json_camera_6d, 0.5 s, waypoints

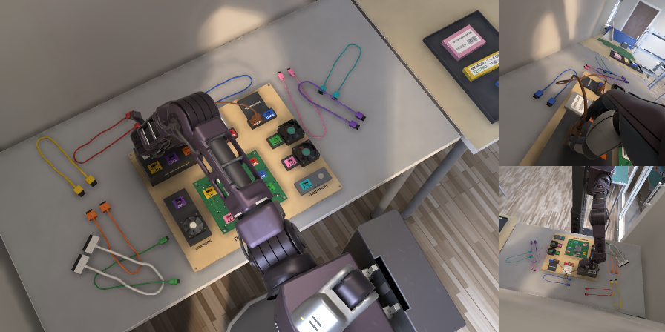R -196 -86 1651, -17 16 97, 87 -44 23, 10, tips 13 24 104, 13 56 105, 6 38 52, -8 36 47, -18 35 43. Base. Camera 1583, 3 -40 -92
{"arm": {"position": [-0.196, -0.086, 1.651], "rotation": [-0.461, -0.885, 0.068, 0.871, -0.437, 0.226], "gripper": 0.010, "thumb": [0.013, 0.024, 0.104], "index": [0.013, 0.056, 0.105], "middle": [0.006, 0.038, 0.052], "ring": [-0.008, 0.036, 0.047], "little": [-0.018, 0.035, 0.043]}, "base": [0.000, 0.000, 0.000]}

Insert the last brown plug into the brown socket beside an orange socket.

{"arm": {"position": [-0.186, -0.097, 1.591], "rotation": [-0.462, -0.884, 0.069, 0.871, -0.437, 0.226], "gripper": 0.027, "thumb": [0.013, 0.012, 0.104], "index": [0.013, 0.066, 0.105], "middle": [0.006, 0.036, 0.059], "ring": [-0.008, 0.034, 0.051], "little": [-0.017, 0.033, 0.047]}, "base": [0.000, 0.000, 0.000]}
